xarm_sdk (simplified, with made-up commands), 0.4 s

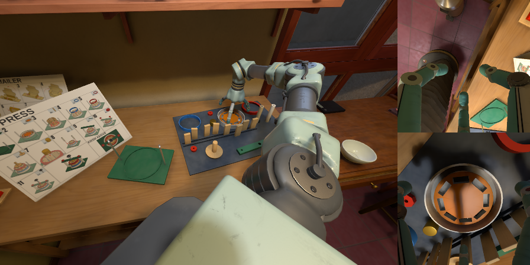R 366 -682 68, 1 0 -100, -98 19 -1, 142, tips 0 -93 139, 80 46 139, -80 46 140. L 472 294 219, 0 0 -100, 98 18 0, 60, tips 0 38 147, 33 -19 147, -33 -19 146. Base. Head -49 46. Camera 78 -62 587, 45 -52 -72, -76 -65 0
right.set_servo_cartesian([365.9, -682.4, 68.4, -179.7, 0.0, -100.7])
right.set_gripper_position(850)
right.move_thumb(0.0, -93.0, 138.9)
right.move_index(79.8, 46.3, 139.5)
right.move_middle(-79.6, 45.9, 139.8)
left.set_servo_cartesian([472.4, 293.8, 218.6, 179.8, -0.2, 100.5])
left.set_gripper_position(361)
left.move_thumb(0.0, 38.2, 146.8)
left.move_index(33.5, -19.2, 146.9)
left.move_middle(-32.9, -18.6, 146.4)
base.move(0.0, 0.0, 0.0)
head.move(-49.1, 46.0)

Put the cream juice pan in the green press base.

right.set_servo_cartesian([366.5, -681.5, 32.5, -179.7, 0.0, -100.7])
right.set_gripper_position(834)
right.move_thumb(0.0, -78.1, 145.2)
right.move_index(58.1, 33.1, 148.2)
right.move_middle(-58.0, 33.1, 148.4)
left.set_servo_cartesian([472.4, 293.6, 218.6, 179.8, -0.2, 100.5])
left.move_thumb(0.0, 38.6, 146.9)
left.move_index(33.3, -19.2, 147.0)
left.move_middle(-33.0, -18.8, 146.3)
base.move(0.1, 0.1, 0.0)
